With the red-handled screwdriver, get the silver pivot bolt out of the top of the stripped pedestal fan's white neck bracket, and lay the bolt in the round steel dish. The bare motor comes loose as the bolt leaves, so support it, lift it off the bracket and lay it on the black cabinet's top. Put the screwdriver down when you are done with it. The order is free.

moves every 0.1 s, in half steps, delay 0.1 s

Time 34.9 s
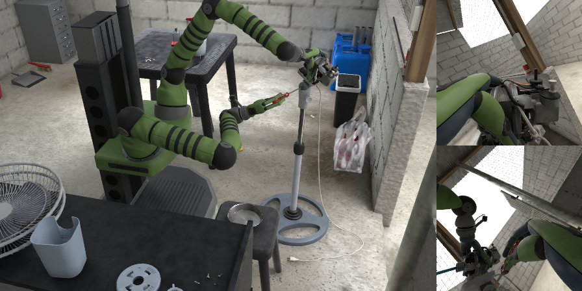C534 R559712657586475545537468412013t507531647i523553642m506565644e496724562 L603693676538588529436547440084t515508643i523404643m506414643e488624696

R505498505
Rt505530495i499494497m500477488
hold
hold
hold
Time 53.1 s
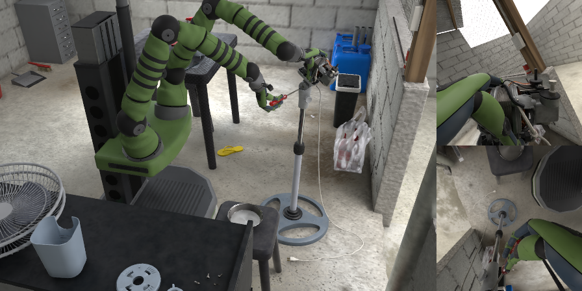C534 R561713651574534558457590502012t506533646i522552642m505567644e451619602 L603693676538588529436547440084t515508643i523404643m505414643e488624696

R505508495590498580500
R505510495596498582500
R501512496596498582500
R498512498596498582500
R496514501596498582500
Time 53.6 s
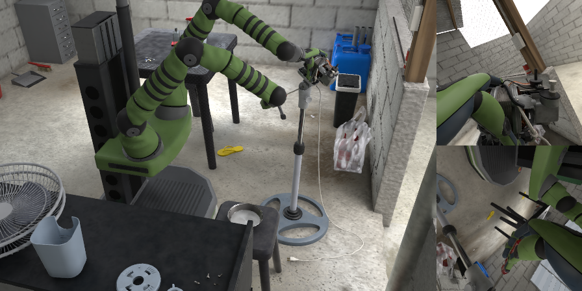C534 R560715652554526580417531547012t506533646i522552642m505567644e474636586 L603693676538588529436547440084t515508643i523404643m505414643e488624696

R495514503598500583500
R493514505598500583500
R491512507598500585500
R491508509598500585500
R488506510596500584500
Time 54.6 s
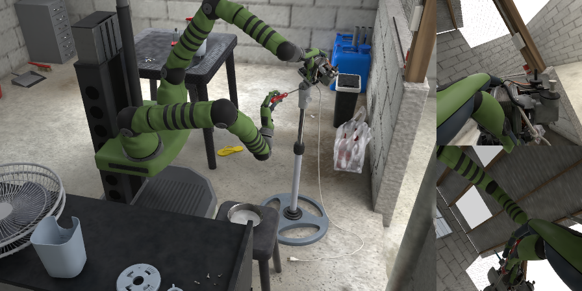C534 R558715655560471574479404479012t506532646i522552642m505567644e497686567 L603693676538588529436547440084t515508643i523404643m505414643e488624696

R488488510594500582500
R491486509594500582500
R491484507594502582500
R493486505583502574500e499594484
R493488503567500562500e491604478
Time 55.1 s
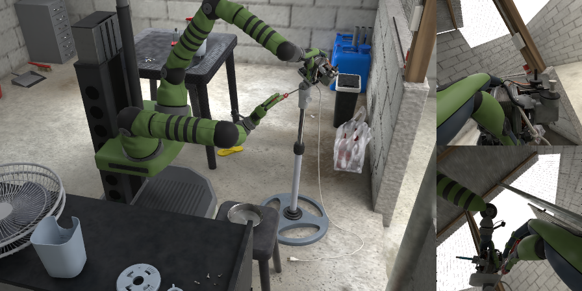C534 R557712655581470551530446421012t506532646i522552642m505567644e498705563 L603693676538588529436547440084t515508643i523404643m505414643e488624696

R498492502544500540500e489600482
R502494502e490576488
R503496505507500505500e494544497
R503496505
R501498504t505527497
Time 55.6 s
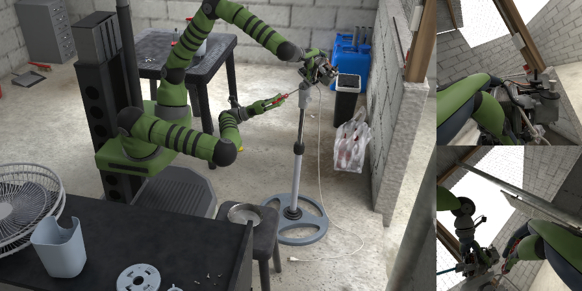C534 R558712656586476546538469413012t506533646i522552642m505567644e496720561 L603693676538588529436547440084t515508643i523404643m505414643e488624696

hold
hold
hold
hold
R502496502
R505494507
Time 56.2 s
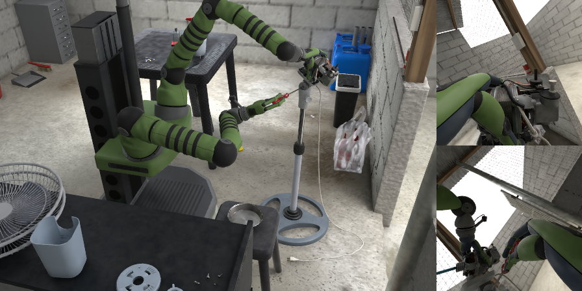C534 R558712656585476546538469413012t507533646i522552642m505567644e496720562 L603693676538588529436547440084t515508643i523404643m505414643e488624696

R507494509
R505496509
R505498507
R505498505
R503498505
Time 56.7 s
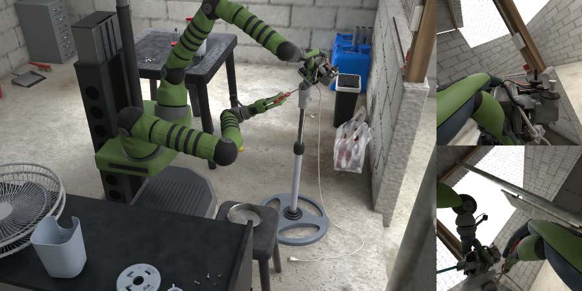C534 R560712657585475546538469413012t507533646i522552642m505567644e497720563 L603693676538588529436547440084t515508643i523404643m505414643e488624696

R503498505500498500500
hold
hold
hold
R503498505495500495500
R501500504486500488500
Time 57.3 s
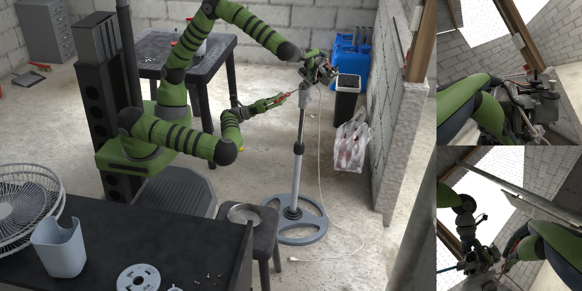C534 R560712657585475546538468413012t507533646i522552642m505567644e497719563 L603693676538588529436547440084t515508643i523404643m505414643e488624696

R503502505475500478500
R503504505465498468500
R506506503454498458500e496480487
R506508503445498451500e494480485
R508510503442500448500
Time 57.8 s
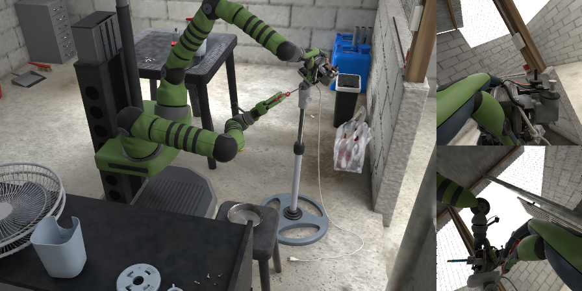C534 R560713658578469554526438426012t507533646i522552642m505567644e496714561 L603693676538588529436547440084t515508643i523404643m505414643e488624696

R508508503440500446500
R510506504442500448500
R510504504445498451500
R510502504449498455500
R512502504454498460500
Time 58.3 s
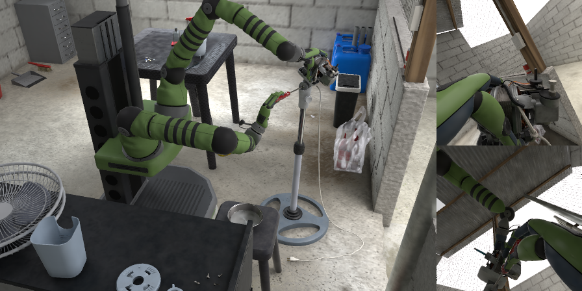C534 R560714658567466566499411455012t507533646i522552642m505567644e496705560 L603693676538588529436547440084t515508643i523404643m505414643e488624696

R510500504461500465500
R510500504468500473500
R507498505479500482500
hold
hold
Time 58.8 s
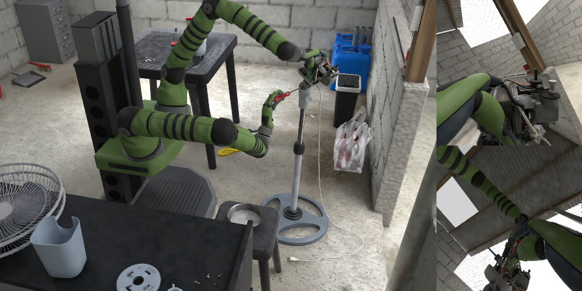C534 R560715657560470574478405479012t507533646i522552642m505568644e496696561 L603693676537588529436547440084t515508643i523404643m505414643e488624696

hold
R499498506
R493498503
R492498499
R492498497
Rt503527496
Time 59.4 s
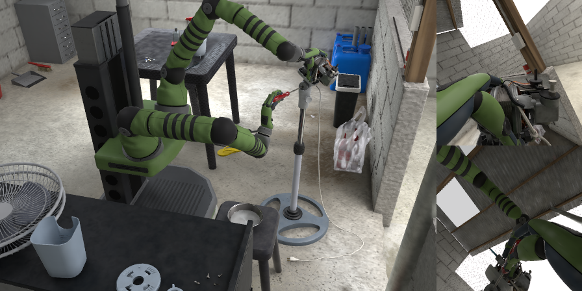C534 R560715658560470574478405479012t507533646i522552642m505567644e496695560 L603693676538588529436547440084t515508643i523404643m505414643e488624696

L496490499
R500498502
R501498504
R503498507
R503496505
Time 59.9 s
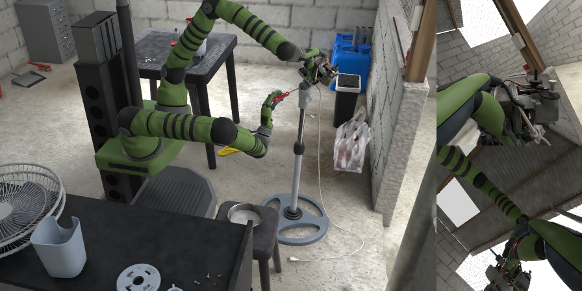C534 R559715658560470574478405479012t507533646i522552642m505567644e496696560 L603693676538588529436547440084t515508643i523404643m505414643e488624696

R505496507
R507498507
R507498509 L496490497
hold
hold
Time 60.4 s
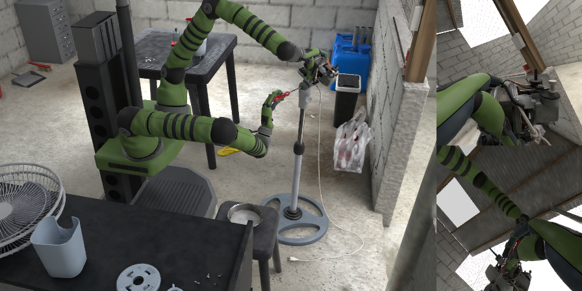C534 R560715658560470574478405479012t507533646i522552642m505568644e496696561 L603693676538588529436547440084t515508643i523404643m505414643e488624696

hold
R502498502
R498500498
R495500495
R494498497
R494498497
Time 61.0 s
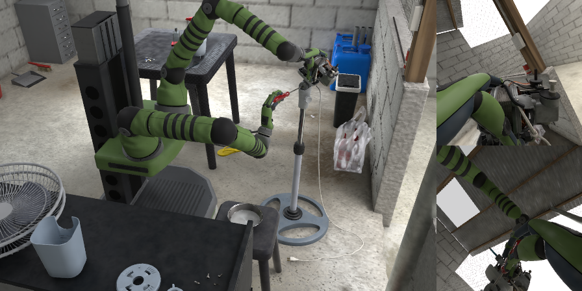C534 R560716657560470574478405479012t507533646i522552642m505567644e496696560 L603693676538588529436547440084t515508643i523404643m505414643e488624696

L496490499
R498498500
hold
hold
R502498502
R503498505
